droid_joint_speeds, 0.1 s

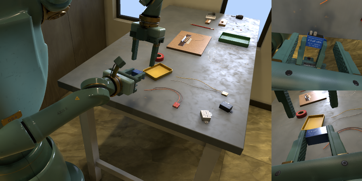R joints 54 -19 -79 70 -114 23 -39, 339 376 914, -4 98 -17, 100 4 0, 37. L joints 134 -13 116 126 46 82 -31, 337 412 954, 1 -19 -98, 100 5 0, 66. Torso joints 264. Camera 728 -144 1322, -48 64 -60, 78 62 3

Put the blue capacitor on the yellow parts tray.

[0.00, 0.01, 0.00, 0.02, -0.03, 0.00, 0.02, 1.00, -0.19, -0.03, 0.15, 0.09, 0.35, -0.12, -0.10, 0.40, 0.000]
